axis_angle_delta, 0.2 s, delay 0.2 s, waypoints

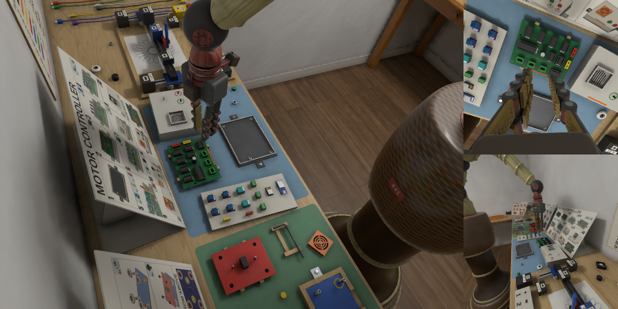R 655 -242 149, -1 0 -100, 52 -85 -1, 26. Base. Camera 788 252 755, -24 -54 -81, -96 28 10

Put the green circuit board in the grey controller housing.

position: 2.2 1.1 -7.5; rotation: 0.03 -0.17 0.98 3.6
base: 0.0 0.0 0.0
